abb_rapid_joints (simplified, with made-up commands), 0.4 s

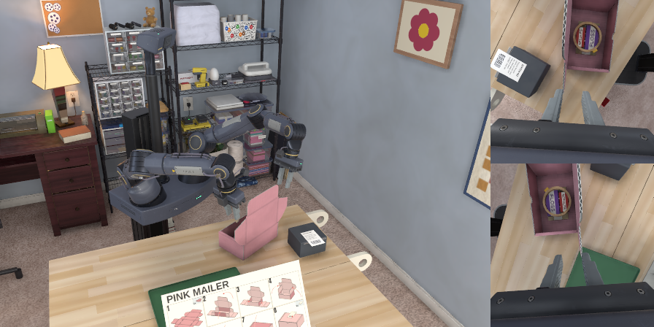R joints 12 53 50 50 -43 94 -65, 606 -151 238, -3 23 -97, 100 0 -3, 30. L joints 12 53 52 50 -45 95 -65, 606 153 238, -3 -22 -97, -100 0 3, 30. Torso joints 590. Base. Camera 1508 -1100 1120, -59 66 -46, 74 67 1
T_ROB_R: MoveAbsJ [11.8,52.7,50.1,50.3,-43.4,93.8,-65.5], v10, fine, tool0;
T_ROB_R: g_MoveTo 30.3;
T_ROB_L: MoveAbsJ [12.1,53.4,51.6,49.7,-45.0,94.8,-65.3], v10, fine, tool0;
T_ROB_L: g_MoveTo 30.1;
Set_torso [590.4];
Set_base [0.0,0.0,0.0];

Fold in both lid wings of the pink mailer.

T_ROB_R: MoveAbsJ [12.0,58.4,49.0,51.4,-46.3,88.3,-64.7], v200, fine, tool0;
T_ROB_L: MoveAbsJ [12.2,58.7,49.2,50.5,-46.4,89.0,-65.4], v200, fine, tool0;
